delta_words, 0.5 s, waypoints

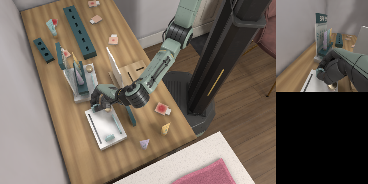R -180 867 407, -48 84 -25, -44 2 90, 3, tips 20 45 148, 31 67 150, 8 68 149, -13 51 67. Base. Camera 934, 0 88 48, 100 0 0

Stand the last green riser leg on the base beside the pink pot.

R right 1 down 15 tipleft 1 close 3t502511497i499494498m500496498r500500500 B500500500
